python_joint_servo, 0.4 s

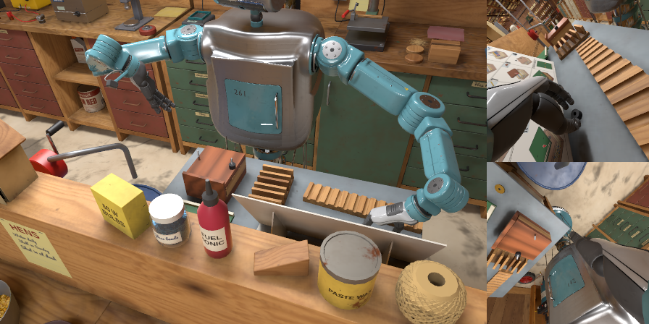R joints 85 60 -53 115 137 -100 166, 336 -163 285, -19 93 -31, -46 -37 -81, 29, tips 55 104 74, 27 144 97, 4 153 102. L joints 54 66 -45 64 111 -87 -92, 456 467 30, 0 -1 -100, -14 99 -1, 31, tips 15 -24 124, 24 -70 125, 6 -70 125. Torso joints 294. Base. Camera 1152 414 835, -70 -32 -64, -37 93 -6
right.servo_j([1.488, 1.052, -0.923, 2.009, 2.392, -1.742, 2.893])
right.gripper.move(0.029)
right.move_thumb(0.055, 0.104, 0.074)
right.move_index(0.027, 0.144, 0.097)
right.move_middle(0.004, 0.153, 0.102)
left.servo_j([0.944, 1.149, -0.779, 1.118, 1.932, -1.525, -1.607])
left.gripper.move(0.031)
left.move_thumb(0.015, -0.024, 0.124)
left.move_index(0.024, -0.070, 0.125)
left.move_middle(0.006, -0.070, 0.125)
torso.move(0.294)
base.move(0.000, 0.000, 0.000)

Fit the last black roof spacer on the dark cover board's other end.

right.gripper.move(0.030)
right.move_index(0.027, 0.143, 0.098)
right.move_middle(0.004, 0.154, 0.102)
left.servo_j([0.927, 1.130, -0.783, 1.093, 1.921, -1.510, -1.634])
left.gripper.move(0.025)
left.move_thumb(0.016, -0.028, 0.124)
left.move_index(0.024, -0.065, 0.125)
left.move_middle(0.006, -0.068, 0.125)
